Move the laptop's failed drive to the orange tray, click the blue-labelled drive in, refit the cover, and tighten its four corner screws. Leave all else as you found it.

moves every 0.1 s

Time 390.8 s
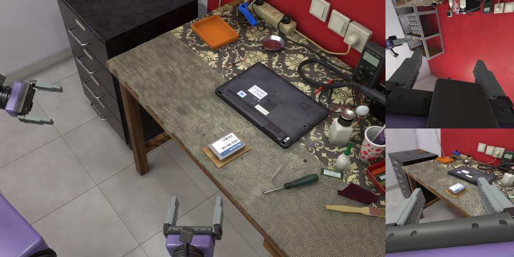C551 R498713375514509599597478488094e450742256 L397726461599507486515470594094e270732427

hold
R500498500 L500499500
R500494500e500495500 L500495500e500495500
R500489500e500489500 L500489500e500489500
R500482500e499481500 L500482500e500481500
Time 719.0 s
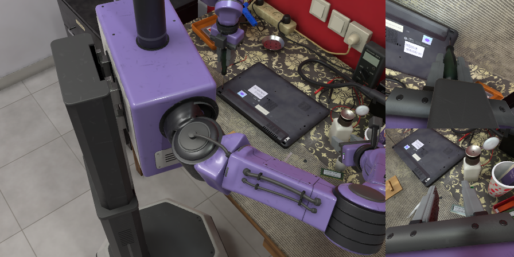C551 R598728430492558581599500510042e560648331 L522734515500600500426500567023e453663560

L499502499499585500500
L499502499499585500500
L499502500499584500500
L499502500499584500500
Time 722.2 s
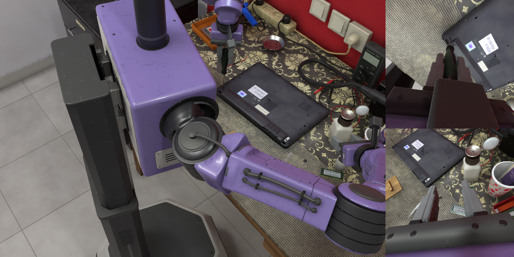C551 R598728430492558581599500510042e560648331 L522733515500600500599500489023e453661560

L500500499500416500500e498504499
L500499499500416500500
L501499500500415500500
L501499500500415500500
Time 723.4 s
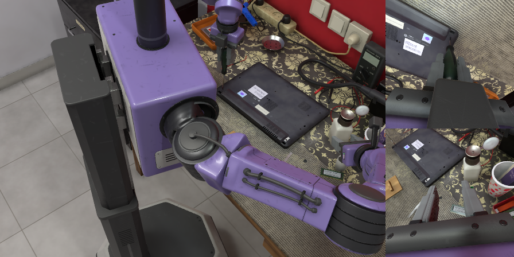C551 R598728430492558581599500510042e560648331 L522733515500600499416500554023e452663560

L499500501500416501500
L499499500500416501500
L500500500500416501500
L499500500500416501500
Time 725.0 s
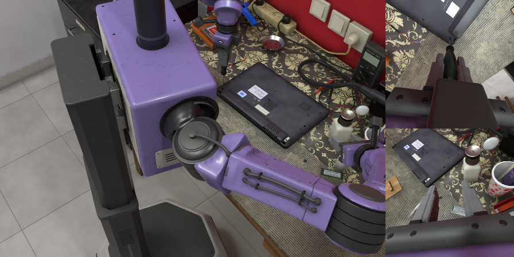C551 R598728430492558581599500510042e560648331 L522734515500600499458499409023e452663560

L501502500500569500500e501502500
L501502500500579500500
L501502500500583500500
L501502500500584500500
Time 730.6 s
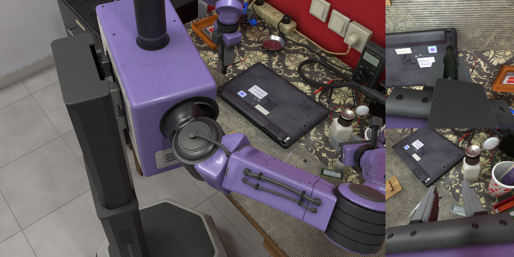C551 R598728430492558581599500510042e560648331 L522733515499600499457500590023e453662560

L500500501500416500500
L499500501500416500500
L499500500500416501500
L499500500500416501500
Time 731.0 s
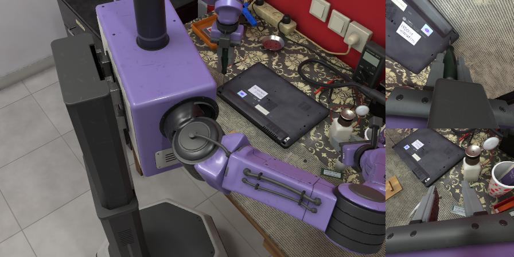C551 R598728430492558581599500510042e560648331 L522733515500600499403500523023e452662560

L499500500500415501500
L499500500500415501500
L499500500501415500500
L499499500501420500500e498504499
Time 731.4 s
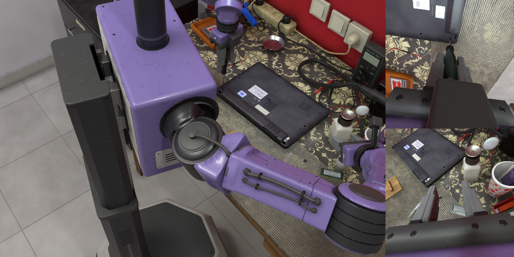C551 R598728430492558581599500510042e560648331 L522733515500600500429499430023e452663560

L499499500500441500500
L499500500500465500500
L500500500
hold
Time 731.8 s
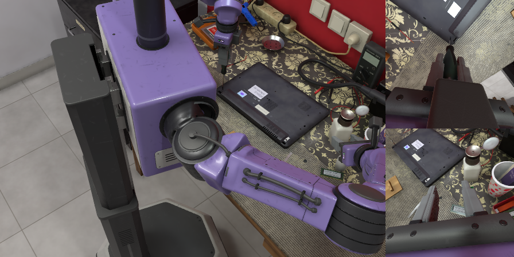C551 R598728430492558581599500510042e560648331 L522733515500600500462500408023e452664560

hold
hold
L500501499
hold
L500503499
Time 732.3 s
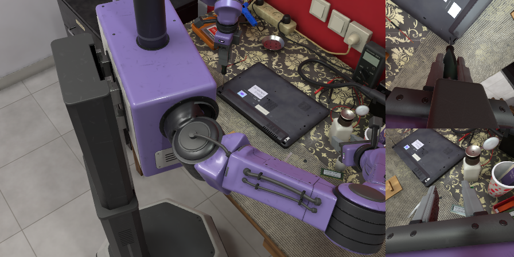C551 R598728430492558581599500510042e560648331 L522733515500600500463500407023e452664560

L500504500500504500500
L500504500500524500500
L500502500500549500500
L500502500500569500500
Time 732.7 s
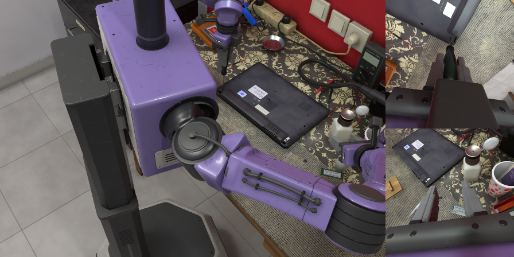C551 R598728430492558581599500510042e560648331 L522734515500600500439500421023e452664560

L500502500499579500500
L500502500499583500500
L500502500499584500500
L500502500500585500500
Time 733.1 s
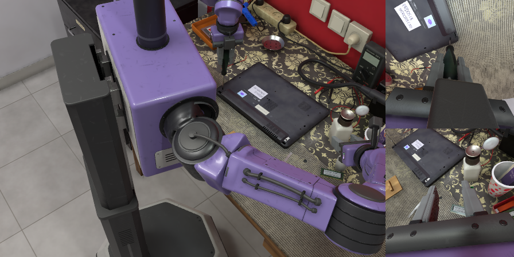C551 R598728430492558581599500510042e560648331 L522734515500600499400500495023e453663560

L500502500500585500500
L500502500500585500500e500501500
L500502500499585500500
L500502500499585500500
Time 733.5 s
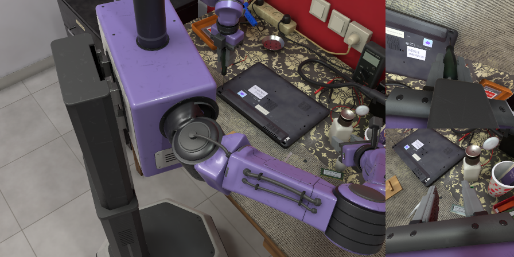C551 R598728430492558581599500510042e560648331 L522734515499600500426500567023e453663560

L500502500499585500500
L500502500499585499500
L499502500499585499500
L499502500499585499500
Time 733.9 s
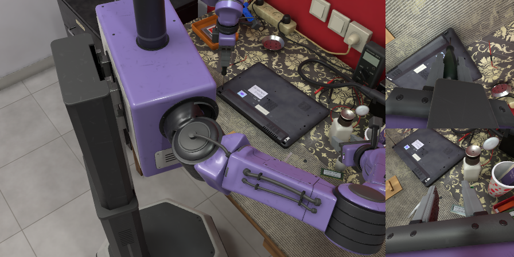C551 R598728430492558581599500510042e560648331 L522734515499600499518501598023e453662560

L499502500500585499500
L499502500500584500500
L500502500500584500500e499501500
L500502500500585500500
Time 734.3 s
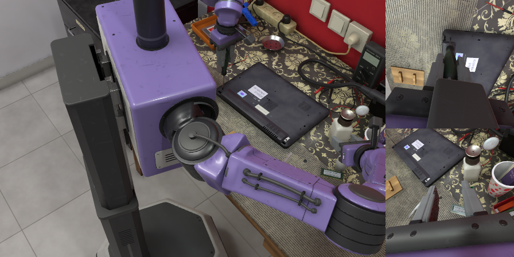C551 R598728430492558581599500510042e560648331 L522734514499600500588501548023e454661560

L500502500499585500500
L499502501499585500500
L499502501499585500500
L499502501499585500500
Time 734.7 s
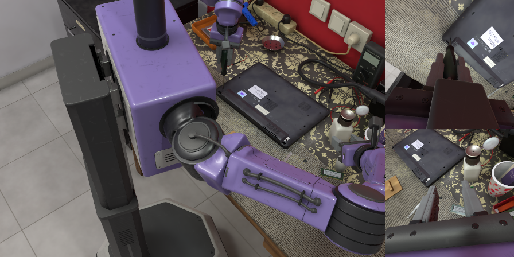C551 R598728430492558581599500510042e560648331 L522734515499600500596501472023e454661560

L500502501499585500500
L500502501500585500500
L500502501500581500500
L500502500500560500500
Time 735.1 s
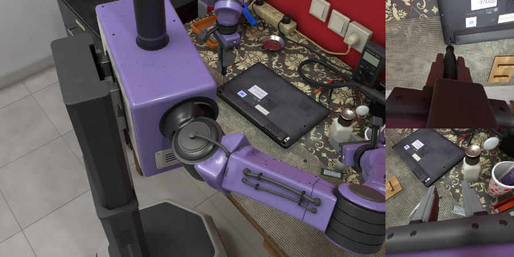C551 R598728430492558581599500510042e560648331 L522734515500600500529500404023e454660560

L500502500500536500500
hold
hold
hold
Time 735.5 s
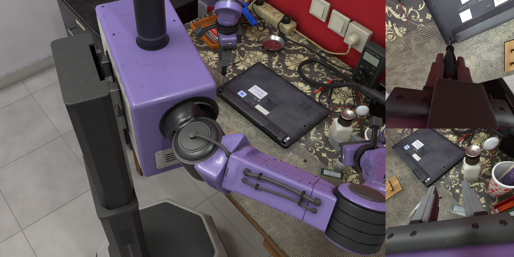C551 R598728430492558581599500510042e560648331 L522734515500600500509500400023e454660560

hold
L500499500
L500497500499496500500
L500496500499475500500
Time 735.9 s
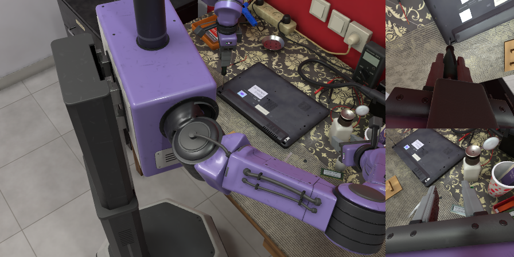C551 R598728430492558581599500510042e560648331 L522734515500600500510500401023e454660560

L500496500500451500500e496503499
L499498500500431500500e498503499
L499499499500421500500
L500500500500418500500
